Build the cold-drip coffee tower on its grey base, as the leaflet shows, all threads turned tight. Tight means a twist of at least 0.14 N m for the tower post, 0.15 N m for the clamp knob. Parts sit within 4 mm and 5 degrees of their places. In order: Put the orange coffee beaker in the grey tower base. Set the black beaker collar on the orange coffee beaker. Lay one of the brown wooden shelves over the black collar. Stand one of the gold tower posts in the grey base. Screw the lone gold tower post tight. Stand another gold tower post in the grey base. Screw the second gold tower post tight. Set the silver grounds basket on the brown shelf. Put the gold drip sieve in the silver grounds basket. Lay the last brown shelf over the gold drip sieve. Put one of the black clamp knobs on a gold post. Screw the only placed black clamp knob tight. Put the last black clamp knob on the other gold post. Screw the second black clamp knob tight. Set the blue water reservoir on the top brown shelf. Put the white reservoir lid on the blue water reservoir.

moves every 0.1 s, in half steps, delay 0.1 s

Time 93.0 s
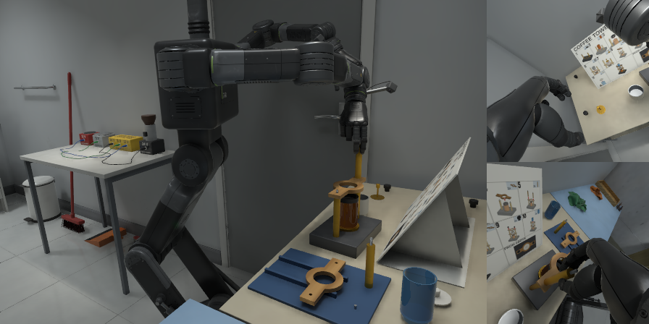C515 R582560495500600499471499404011t515532624i524558625m506558625r490542556l478542551e541499461 L594520569500600500414500550071t515496624i524411626m506410626r490460566l478461559e523464641

R498496497502492499500t500504499i500498500m500499500e502492499
R498498497500480500500t500499500i500500499m500501500e499486494
R496498498500464500500t500499500i500501500
R496498498500436500500t500499500i500502500m500502500e496494470
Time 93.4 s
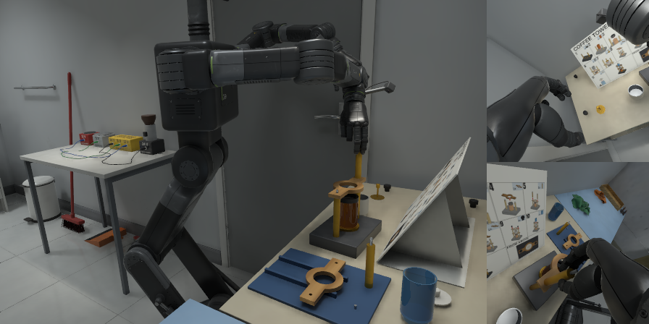C515 R582560495500600500479500402013t515530624i524559625m506558625r490542556l478542551e541498460 L594520569500600500414500550071t515496624i524411626m506410626r490460566l478461559e523465641

R499500498500410500500t500498500i500503500m500503500
R499498498500394500500t500496500i500504500m500504500
R499496498500388500500
R495498499500388500500t500499500i500503500m500504500r500499502l500499501
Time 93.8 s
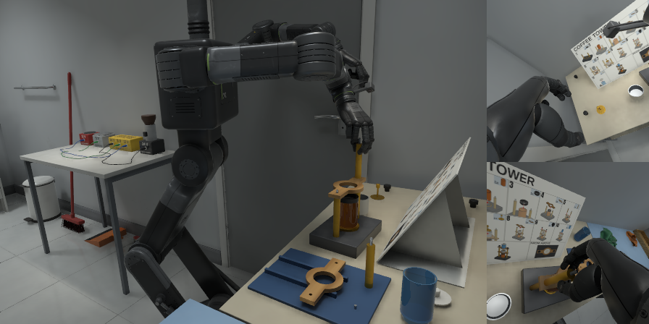C515 R582560495500600500536500407020t515527624i524563625m506562625r490542556l478542551e539495452 L594520569500600500414500550071t515496624i524411626m506410626r490460566l478461559e523464641

R496498500500388500500t500501500i500502500r500499504l501497503e471474420
R497498499500388500500i500502500r500499503l501498505
R499498498500388500500m500501500r500499506e458478413
R498498497500388500500
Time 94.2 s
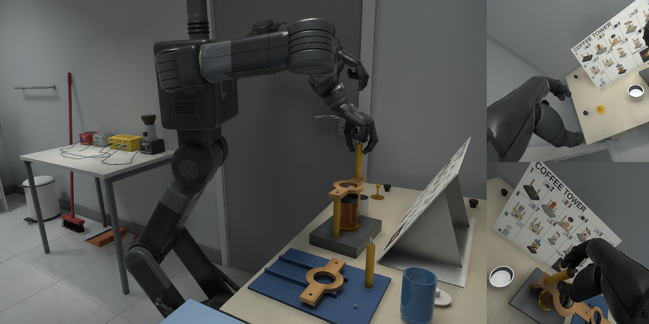C515 R582560495500600499590500456023t515528624i524565625m506565625r490541560l479539555e534490436 L594520569500600500414500550071t515496624i524411626m506410626r490460566l478461559e523464641

R496496498503390501500r500499504l500500502
R496498498503394501500r500500502e455490436
R499498498503398501500r500500502l500500502
R501498497502410499500
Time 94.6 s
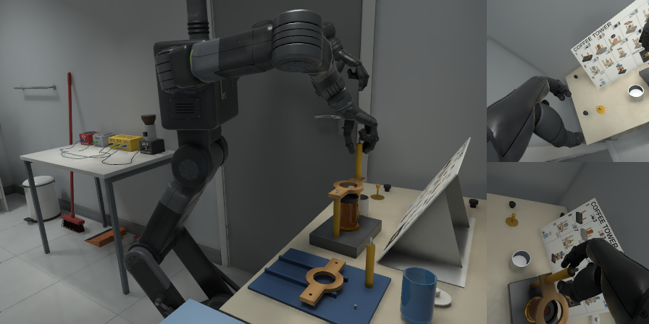C515 R581560495500600499597501526023t515528624i524566625m506566625r490540565l478539558e526488421 L594520569500600500414500550071t515496624i524411626m506410626r490460566l478461559e523464641

R501494497502422499500l500500502
R501496497502432499500
R502496499502432499500
R500498500502432499500e498550489
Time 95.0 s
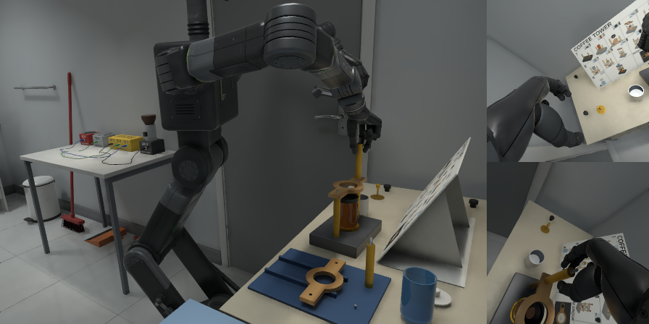C515 R582560495500600499571500570023t515528624i524566625m506566625r490540566l478539560e522486417 L594520569500600500414500550071t515496624i524411626m506410626r490460566l478461559e523465641

R499498498500432500500e504584495
R496500498500438500500e505592501
R496498498500458500500
hold
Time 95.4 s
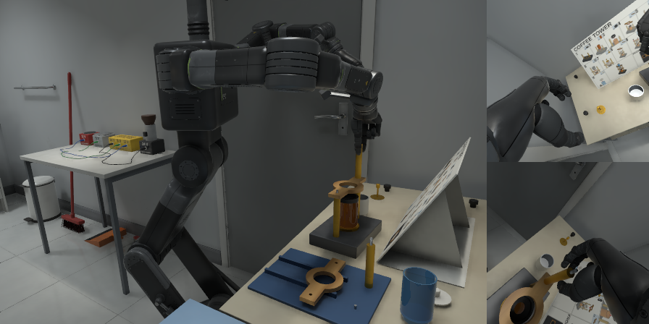C515 R582560495500600500537500593023t515528624i524566625m506566625r490540566l478539560e522499416 L594520569500600500414500550071t515496624i524411626m506410626r490460566l478461559e523465641

R496498498500496500500
hold
hold
Rt500505500i500496500m500495500
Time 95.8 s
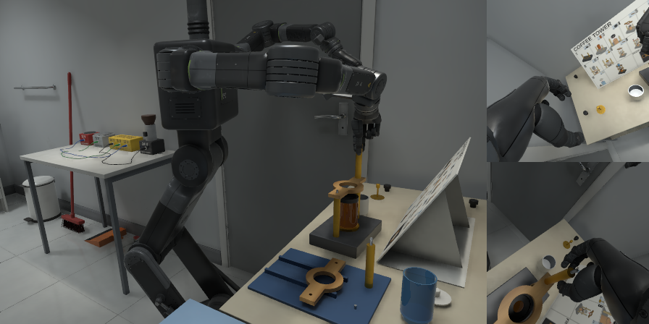C515 R582560495500600500533500595023t515528624i524566625m506566625r490540566l478539560e522502416 L594520569500600500414500550071t515496624i524411626m506410626r490460566l478461559e523464641

hold
R499498498i500496500m500495500
Rt500504500i500496500m500495500
R497498499500502500500t500504500i500496500m501500500
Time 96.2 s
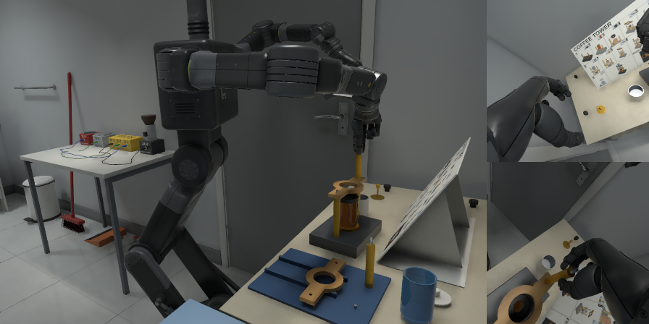C515 R582560495500600500533500594014t515532624i524561625m506561625r490540566l478539560e522502416 L594520569500600500414500550071t515496624i524411626m506410626r490460566l478461559e523464641

Rt500499500i500495500m500501500
R496498498500516500500t500504499i499499500m500497499l501500499
R499498498500536500500t501509497i499497499m499494498r500500498l501500498
R499498498500556500500t501510497r500500497l501500497
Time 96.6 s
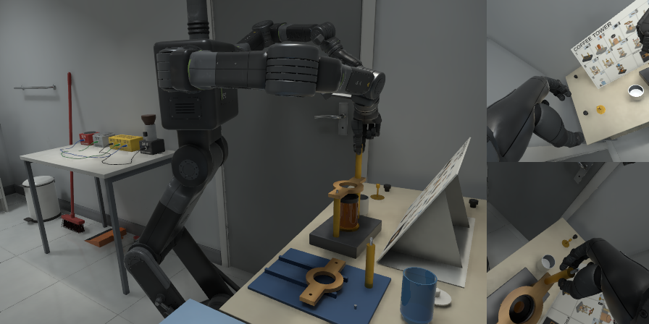C515 R582560495500600500539500592012t515533624i524560626m506560626r490540566l479539559e522501416 L594520569500600500414500550071t515496624i524411626m506410626r490460566l478461559e523464641

R499498498502568499500i499497498m500495498r500500497
R497498499501574497500r500500497l501500497e496480498
R497498499500580500500i499496498r500500497
R499498498500586500500t501509497m500494497r500500497l500500498
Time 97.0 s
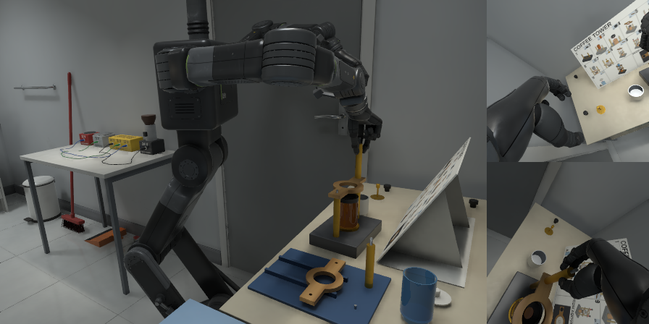C515 R581560495500600500574500567011t515534624i524560625m506560625r490540562l479539556e521495415 L594520569500600500414500550071t515496624i524411626m506410626r490460566l478461559e523464641

R499496498500592500500t501511497i499494499r500500497l500500498
R499496498501600497500i499494498l500500498
R499496498501608497500r500501497l500501498e544508558
R499498498502614499500
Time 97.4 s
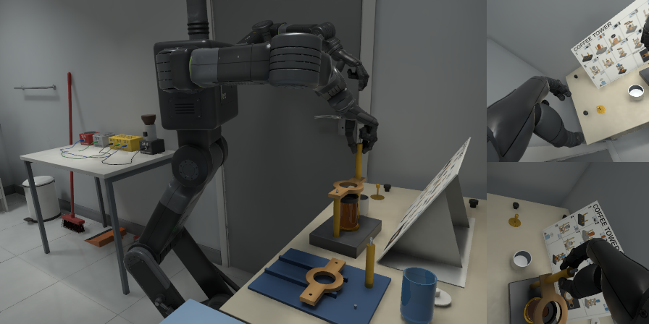C515 R581560495500600500599500512010t516534624i524559625m507559625r490540559l479539553e524497419 L594520569500600500414500550071t515496624i524411626m506410626r490460566l478461559e523464641

R499496498500614500500t501512496l500501499
R499496498500614500500r499501499l500501499e549512594
R499496498498614501500
R498498497498614501500e538490599
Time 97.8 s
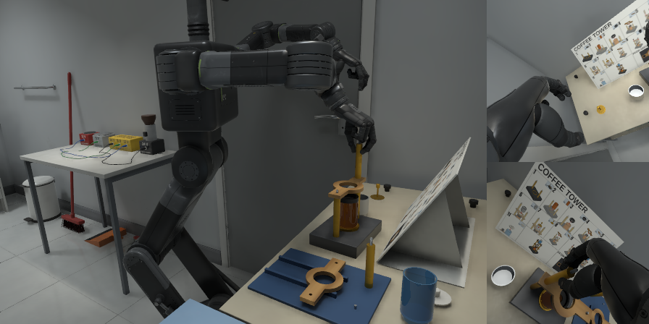C515 R582560495500600501581500442010t515534624i524559625m507559625r490541557l478541552e533500433 L594520569500600500414500550071t515496624i524411626m506410626r490460566l478461559e523465641

R498498497498614501500i499496499r500502499l500501499e532460597 Le501506502
R498496497500612500500e524446595 Le501508502
R498496497500614500500
R498496497500614500500
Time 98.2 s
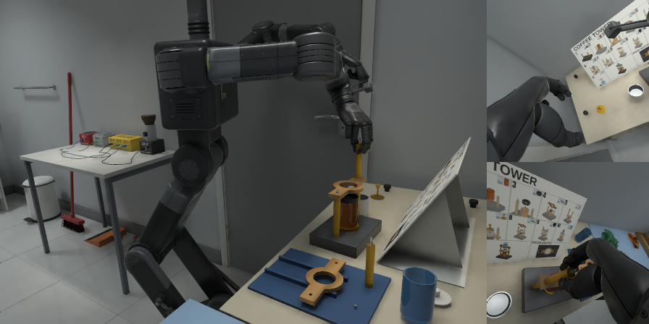C515 R582560495501600500521500402011t515533624i524559625m507559625r490543556l478542551e539495451 L594520569500600500414500550071t515496624i524411626m506410626r490460566l478461559e523464641

R497498495501606502500e509524558
R497498495501568502500
hold
hold
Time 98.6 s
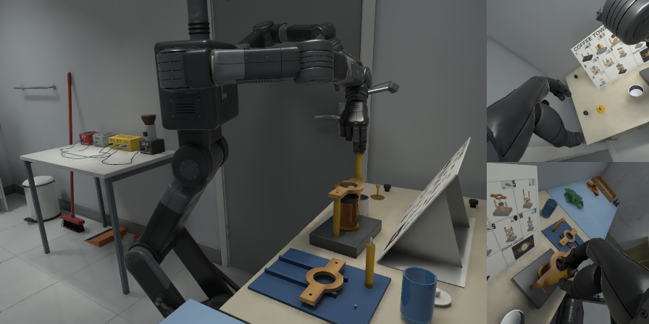C515 R582560495500600499464499407011t515533624i524559625m506559625r490543556l478542551e541498462 L595520569500600500414500550071t515496624i524411626m506410626r490460566l478461559e523465641

hold
Rm499496499
Rt501506498i500498499m500498499
R498498497502494499500t500501500i500501500m501500500
R496498498502482499500t500499500m500501500
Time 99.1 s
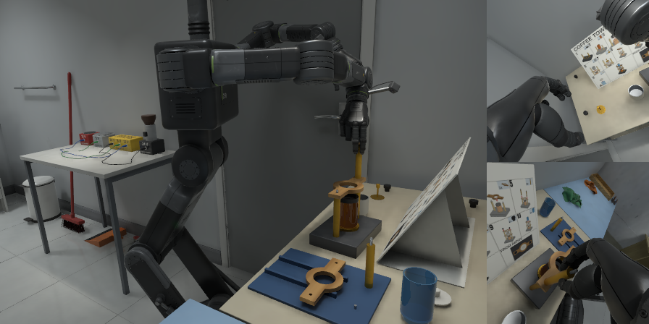C515 R582560495500600499464499407011t515532624i524559625m506558625r490543556l478542551e541498462 L594520569500600500414500550071t515496624i524411626m506410626r490460566l478461559e523465641

R496498498500464500500t500499500i500502500m500502500
R496498498501436502500t500499500i500503500m500503500e496494470
R499498498501412502500t500498500i500504500m500504500
R497500499501396502500t500497499i500504500m500504500
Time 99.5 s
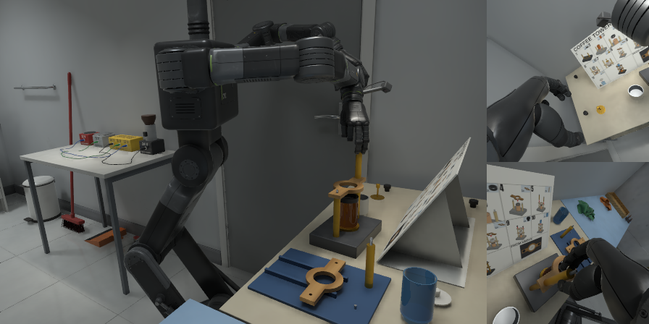C515 R582560495500600500492500400017t515530625i524561625m507561625r490543556l478542551e540497459 L594520569500600500414500550071t515496624i524411626m506410626r490460566l478461559e523465641

R497498499500390500500
R497498499500392500500t500499500m500502500r500499502l500499501e480464431
R497496499502392499500i500501500r500498506l501498505
R497498499500392500500m500501500r500499504l500498504
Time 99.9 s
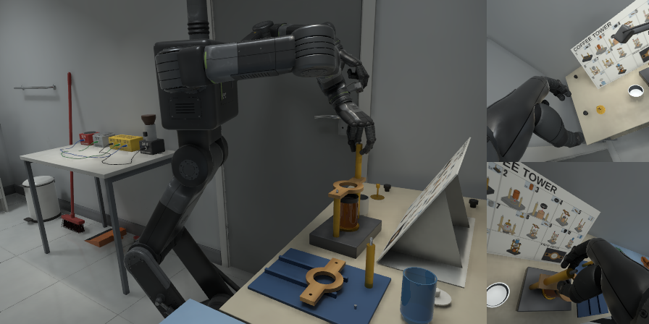C515 R582560495500600500559500420023t515527624i524565625m507565625r490542557l478541551e538492447 L594520569500600500414500550071t515496624i524411626m506410626r490460566l478461559e523465641

R496498498500392500500r500499503l501499506e463478419
R498498497500392500500i500501501r500498504l501499504
R498498497502392499500l501499504
R497498499503392501500r500499503l500500502e453492425
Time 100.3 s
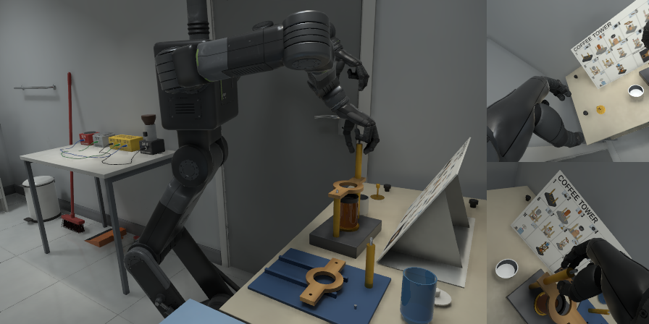C515 R582560495500600499598500478024t515527624i524566625m507566625r490540563l479539558e532487431 L594520569500600500414500550071t515496624i524411626m506410626r490460566l478461559e523465641

R497498499501392502500r500500502
R499496498502404499500r500501501
R501498497502416499500r500501501
R501498497503430501500
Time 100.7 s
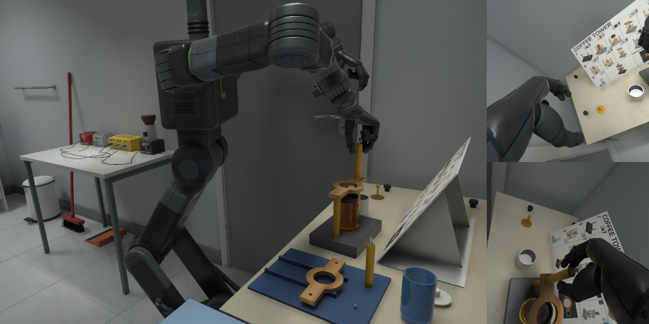C515 R581560495500600499590500544024t515527624i524566626m507566625r490540565l478539560e524486420 L594520569500600500414500550071t515496624i524411626m506410626r490460566l478461559e523465641

R501496497503456501500e496492498
R501496497502482499500
hold
hold
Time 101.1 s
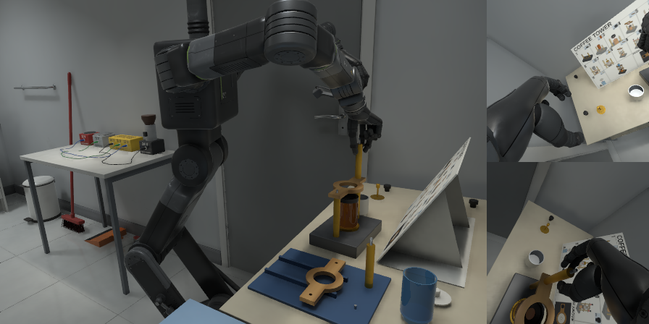C515 R582560495500600500575500566024t515527624i524566626m507566625r490540566l478539560e522484418 L595520569500600500414500550071t515496624i524411626m506410626r490460566l478461559e523464641

Rt500501500i500498500
Rt500506500i500494500m500496501
Ri500494500
Rt500505500i500493500m500495500
Ri500493500m500494500
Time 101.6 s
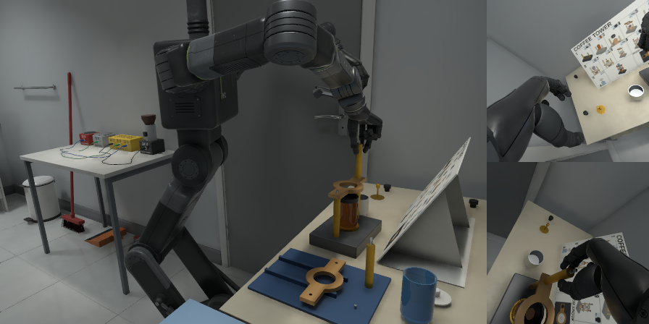C515 R582560495500600500576500565016t515531625i524561626m507563626r490540566l478539560e522484418 L594520569500600500414500550071t515496624i524411626m506410626r490460566l478461559e523464641

R497498499500502500500t500500499i500498499m500494499
R496500498500506500500m500494500
R495500499500524500500t500507498i499494498m500498498
R495500499500546500500t501512498i498492499m499497498r500500497l501500497
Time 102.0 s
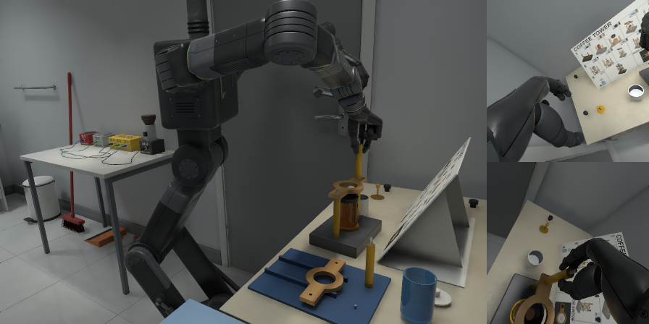C515 R582560495500600500576500564013t515531624i524559626m507558626r490540566l478539560e522484418 L594520569500600500414500550071t515496624i524411626m506410626r490460566l478461559e523464641

R495498499500576500500t501513497i498491498m499496497e514528512
R496498498500598500500t503513497i498491497m499494497r500500497
R499498498500612500500t504513496i498490497m500493497r500500497l501500498
R499498498499616498500l501500498e549516571
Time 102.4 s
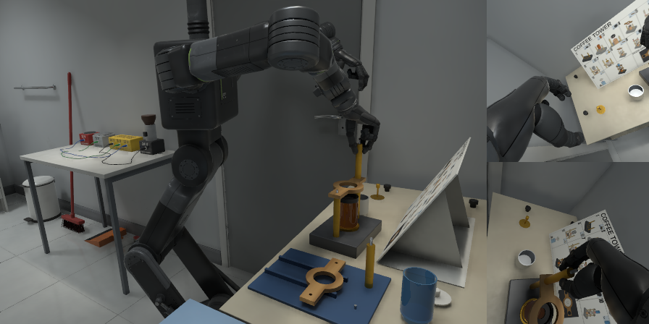C515 R582560495499600500596501527009t513534624i525558626m506558625r490540563l479539557e524488420 L594520569500600500414500550071t515496624i524411626m506410626r490460566l478461559e523465641

R499498498499616498500r500500497l500500498e551508586
R497498499499614498500t504514496r500500497l500500498
R497498499500614500500e543512591
R496498498500616500500m500495498r500501498l500501498e538510594
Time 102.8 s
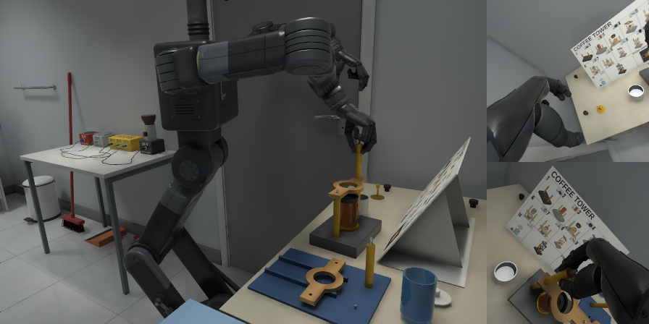C515 R582560495500600500589500454009t514533624i525557626m506557625r490540559l479539554e533491434 L594520569500600500414500550071t515496624i524411626m506410626r490460566l478461559e523466641

R499498498498616501500
R497500499498616501500e526516587
R497498499500614500500r499501499l500501499
R498498497500608500500
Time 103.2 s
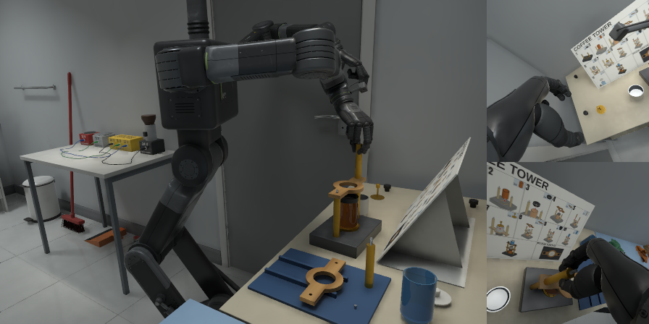C515 R582560495500600500534500406009t513533625i525557626m506557625r490541558l479540552e539494450 L594520569500600500414500550071t515496624i524411626m506410626r490460566l478461559e523464641

R498498497500574500500
Rt505514495r500501499l500501499
R498498497500508500500
hold
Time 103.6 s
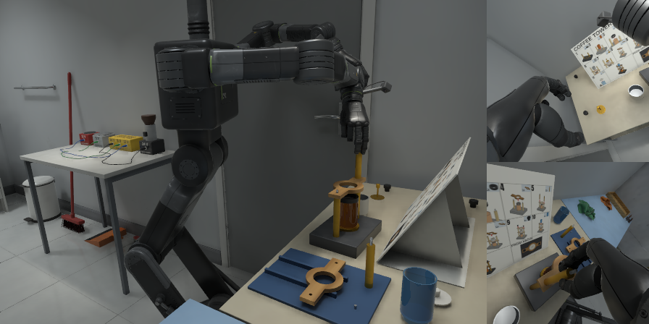C515 R582560495501600500484500401009t513533624i525557626m506557625r490542557l478542552e540498459 L595520569500600500414500550071t515496624i524411626m506410626r490460566l478461559e523464641

hold
R499498498500498500500t503508499i499496499m500498499
R499498498500494500500t500501500i500501500m500501500
R499498498500482500500t500499500
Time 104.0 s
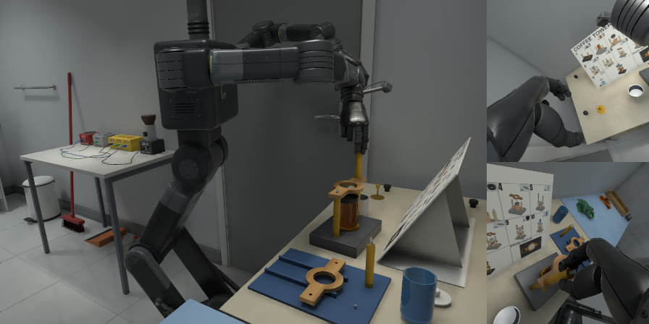C515 R582560495500600500484500401010t514532624i525557627m506557625r490542556l478542551e540498459 L594520569500600500414500550071t515496624i524411626m506410626r490460566l478461559e523464641

R498498497500466500500t500498500i500501500m500501500e498480485
R499498498500436500500t500498500i500502500m500502500e494452474 Le498500501
R497498499500408500500t500498500i500503500m500503500
R497494499500392500500t501494499i499510499m500507499r500500503l501498502e482448439
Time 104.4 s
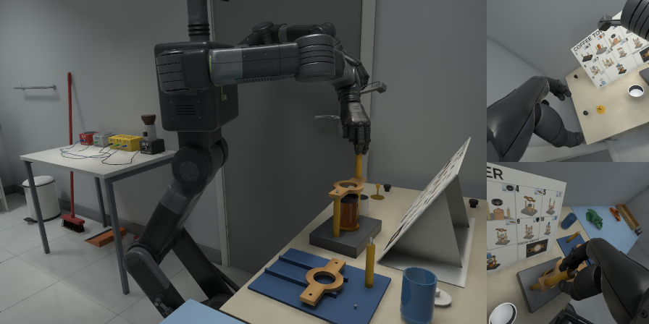C515 R582561495500600500505500400015t513529625i525559627m506559626r490542556l478542551e540494456 L594521569500600500414500550071t515496624i524411626m506410626r490460566l478461559e523466641

R493502497501388502500t501496500i499507499m500506500r500499504l500499502
R496498498500388500500t501500500r500497505l500499504
R497496499500388500500t501502500r500499506l500499503
R497498499500388500500l501497504
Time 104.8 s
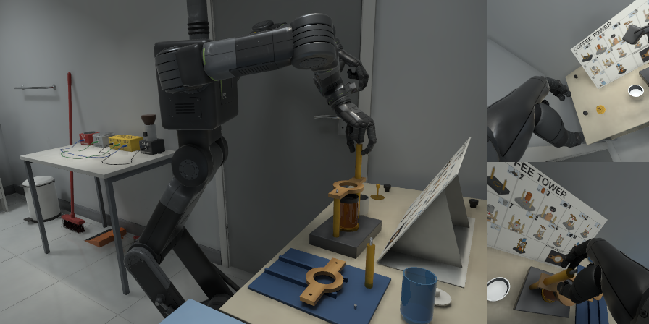C515 R582560495500600500570500429026t514526624i524567626m506566625r490541560l478541554e536487443 L594520569500600500414500550071t515496624i524411626m506410626r490460566l478461559e523464641

R497498499500386500500r500501503l501498503e456490414
R499498498500386500500i500499500r500500502l501500503
R499496498502390499500l500500501
R498496497503400501500l500500501e461490446
